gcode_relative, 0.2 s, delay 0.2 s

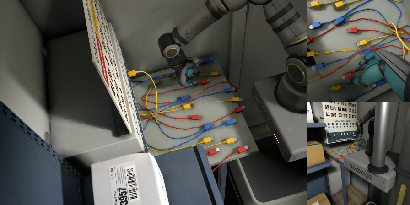R 352 -193 919, -71 -19 -67, 60 33 -73, 14, tips 13 21 104, 13 58 105, 5 37 62. Base. Camera 509 484 1883, 2 -55 -84, -96 23 -17

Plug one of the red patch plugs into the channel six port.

G91 G1 X-0.6 Y-3.6 Z-6.0 A8.3 B-0.6 C9.4 S14.0
